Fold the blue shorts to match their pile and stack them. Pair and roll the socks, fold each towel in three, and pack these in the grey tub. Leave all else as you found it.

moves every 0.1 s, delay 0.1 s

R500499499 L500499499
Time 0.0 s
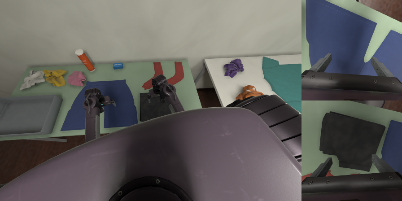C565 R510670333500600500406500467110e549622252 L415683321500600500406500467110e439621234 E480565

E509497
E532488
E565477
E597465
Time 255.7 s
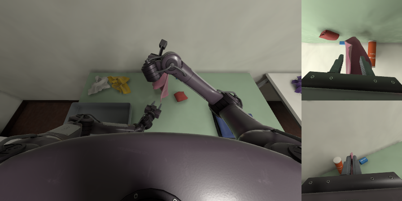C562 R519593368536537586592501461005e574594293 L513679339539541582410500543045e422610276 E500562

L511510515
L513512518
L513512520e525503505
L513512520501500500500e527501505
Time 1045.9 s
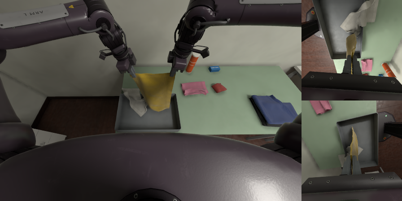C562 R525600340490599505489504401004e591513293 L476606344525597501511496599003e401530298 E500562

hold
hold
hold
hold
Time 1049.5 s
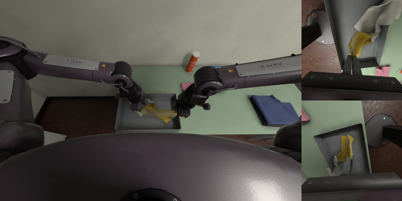C562 R535636305491599510484509402004e607534289 L486640312518598505516492598003e405545304 E500562

hold
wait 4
R500500499
R500498499 L500498499
R499492500 L500493500
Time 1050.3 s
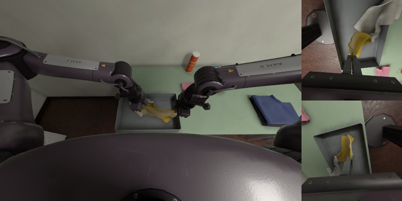C562 R536636305491599510484509402004e607534289 L486640313518598505515492598003e405545304 E500562

R499486501 L499486502500500499500
R499480502499500500500 L498481504
R498476504 L498478506499500499500
R498476506 L499478507499500499500
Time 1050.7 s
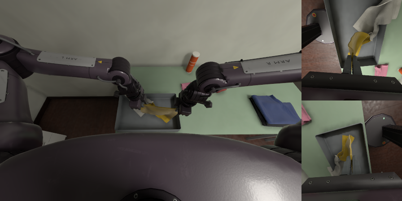C562 R535630306491599509484508402004e608530287 L486634314519598505515492599003e403542302 E500562

R499477507 L499479508
R498477509500499500500e499486496 L499479509500500499500
R498478509 L498481509
R497479509 L498482509500499499500
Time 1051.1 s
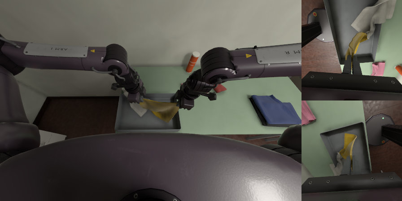C562 R535619310491599509485508401004e608525285 L486625319520598504515493599003e401538301 E500562

R497480509 L498483510e499490498
R497481511 L497484511500500499500e498490497
R497481512500499500500 L497485511500500499500
R496481513 L496485512501500499500
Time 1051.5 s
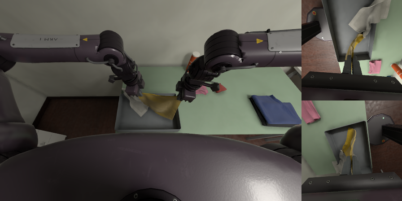C562 R534611315491599509486508401004e607521284 L485617324522598504514493599003e400534299 E500562

R495480516501500500500 L495485513501500499500
R495481518502500500500 L495486514501500498500
R495483518 L495487515501499498500
R495487519501499499500 L495489515502499499500
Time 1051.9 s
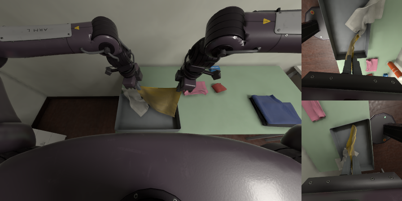C562 R532603323491599510486509401004e604518286 L483611330524597505513491599003e399532298 E500562

R496491520502499499500e489492507 L496492516502500499500
R497495520502499500500 L497495516501500499500
R499498520502499500500 L497497516501499499500
R499499520502499500500 L498498517502498499500
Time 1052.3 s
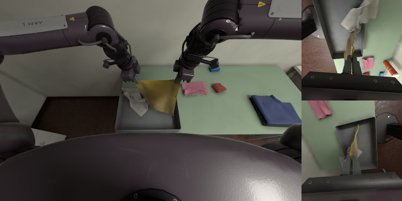C562 R531600332491599512488511401004e600516288 L481609338525596507512489599003e399532298 E500562

R499499520502498500500 L499499517502498499500
R499499521502498500500 L499499517502498500500
R499499522502498500500 L499498518502498500500
R499499523502498500500 L499498518503498500500
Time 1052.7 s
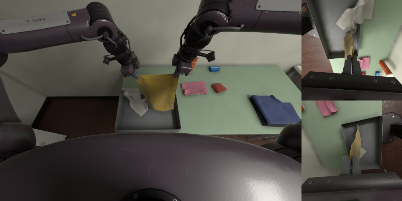C562 R530600342491599514490513401004e596516291 L481608346526596510509487599003e401532299 E500562

R499500523502498500500e488498508 L499499519503498500500e508497504
R499499524503497500500 L499499519503497500500
R500498523503497500500 L499498518502497500500
R500499517502498500500 L499498514502498500500
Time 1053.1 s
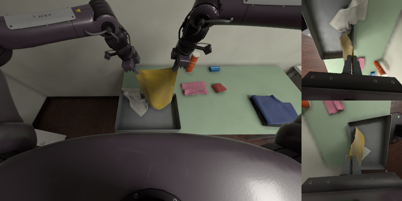C562 R530599353490598517495516402004e592516294 L480608355525596515505483598003e404531300 E500562

R500499510 L500499509502498500500
R500499504
hold
L499498498500500500500
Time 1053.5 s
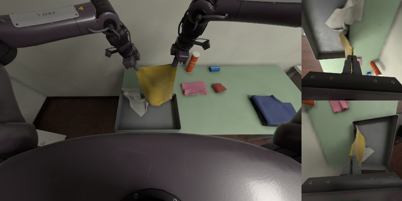C562 R530600357490598518496517402004e591516295 L480608358525595517503482598003e405531301 E500562

hold
hold
L500500499
hold
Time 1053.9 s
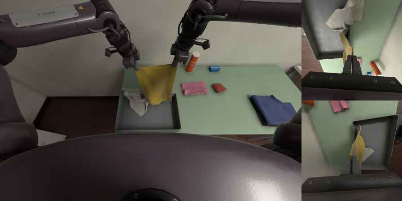C562 R530599357490598518496517402004e591516295 L480608358525595516503482598003e405531301 E500562

L501500499
hold
hold
hold
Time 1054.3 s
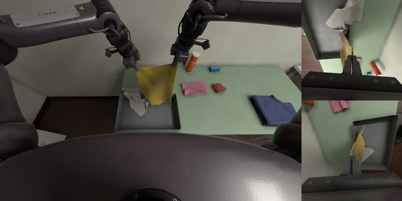C562 R530600357490598518496517402004e591516295 L480608358525595516503482598003e405531301 E500562

hold
hold
hold
hold
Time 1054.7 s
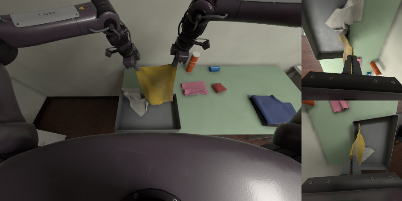C562 R530600357490598518496517402004e591516295 L480608358525595516503482598003e405531301 E500562

hold
hold
hold
hold
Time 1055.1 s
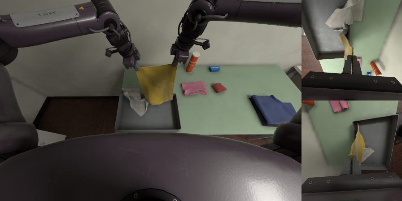C562 R530599357490598518496517402004e591516295 L480608358525595516503482598003e405531301 E500562

hold
hold
hold
hold
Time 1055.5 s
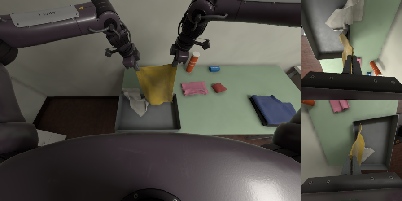C562 R530600357490598518496517402004e591516295 L480608358525595516503482598003e405531301 E500562

hold
hold
hold
hold
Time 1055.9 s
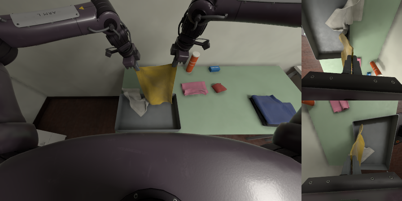C562 R530600357490598518496517402004e591516295 L480608358525595516503482598003e405531301 E500562

hold
hold
hold
hold
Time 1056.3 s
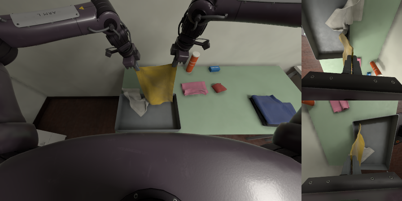C562 R530600357490598518496517402004e591516295 L480608358525595516503482598003e405531301 E500562

hold
hold
hold
R503504497 L503502497
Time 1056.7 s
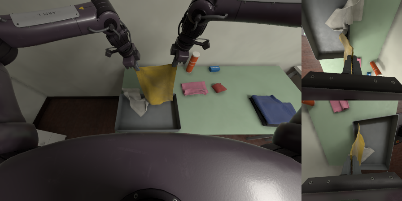C562 R530600357490598518496517402004e591516295 L480608358525595516503482598003e405531301 E500562

R506509494 L505505496499501500500
R508513492499500500500 L508508494
R510515491 L510510492499501500500
R510517489499501499500 L509511490499501500500
